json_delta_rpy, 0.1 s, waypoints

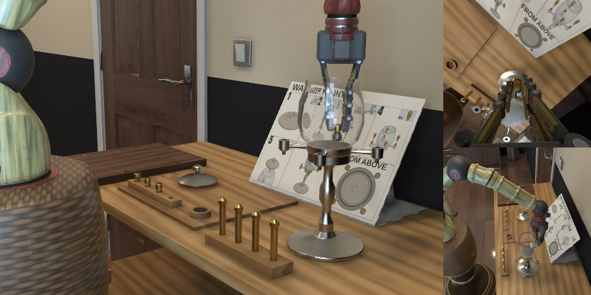R 670 77 237, 2 0 -100, 92 -39 1, 18. Camera 158 -968 446, 24 94 -23, 97 -25 0

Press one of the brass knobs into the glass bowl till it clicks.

{"arm": {"position": {"x": -0.1, "y": 0.0, "z": -0.2}, "rotation": {"roll": 0.0, "pitch": 0.4, "yaw": 0.0}, "grip": 0.17}}
